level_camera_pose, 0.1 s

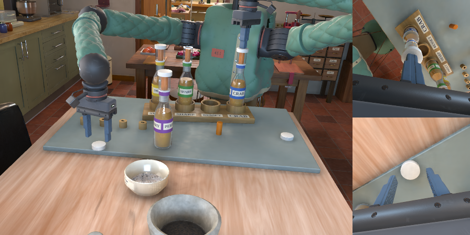R -219 466 919, 0 100 0, -93 0 37, 59. L 254 231 1222, -1 100 -1, -73 -1 -68, 0. Base. Camera 1449, 2 40 92, 100 -4 0
R445616480500600500407500537059 L563558555499600499427499432000 B500500500

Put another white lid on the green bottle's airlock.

R445618480500600500407500537059 L563563555500600500427500432000
